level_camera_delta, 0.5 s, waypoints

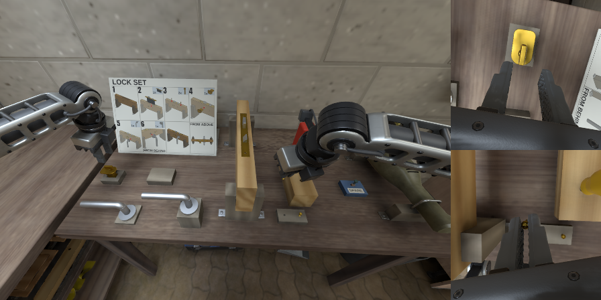R 160 353 280, -7 94 33, 98 0 21, 8. L -389 395 387, -23 97 4, 9 -2 100, 30. Base. Head 2 44. Camera 1342, 0 69 72, 100 0 0

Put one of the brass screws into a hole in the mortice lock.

R463418587500486500493 L499506497498496503500 B500500500
